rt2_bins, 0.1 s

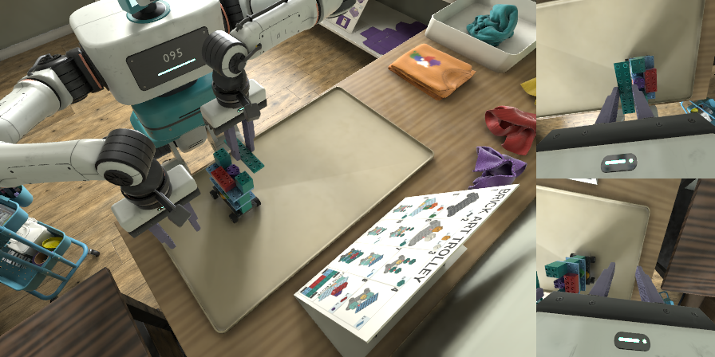R 494 -183 194, 0 0 -100, 8 -100 0, 48. L 385 31 198, 0 0 -100, 8 -100 0, 31. Base. Camera 804 -149 761, -47 27 -84, 56 83 -5

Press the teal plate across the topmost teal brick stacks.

0 128 128 128 128 128 128 159 129 123 127 128 128 128 255 128 128 128
